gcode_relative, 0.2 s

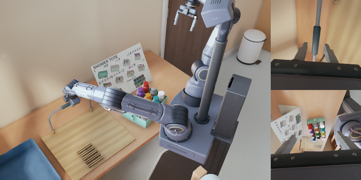R 279 -442 471, 8 38 -92, -98 21 0, 110. L 704 249 215, 45 -18 -88, -81 32 -48, 45. Base. Camera -168 1067 1412, 33 -63 -70, -89 -46 0

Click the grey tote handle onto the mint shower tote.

T2 G91 G1 X10.9 Y-3.8 Z-20.4
